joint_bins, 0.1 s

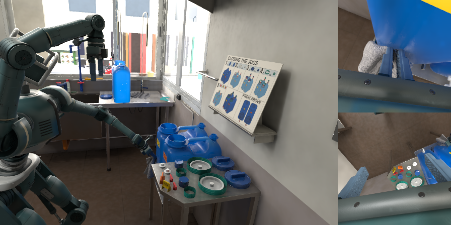R joints 162 2 -127 61 -16 108 -134, 352 -24 1316, 0 0 -100, 0 100 0, 110. L joints 55 45 -92 52 -144 27 71, 612 467 651, 61 25 -75, 38 -93 -1, 9. Torso joints 343. Base. Camera 600 -972 1482, 7 95 -32, 100 -5 6

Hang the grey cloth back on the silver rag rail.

128 128 128 128 128 128 128 255 125 121 129 118 127 125 129 12 128 128 128 128
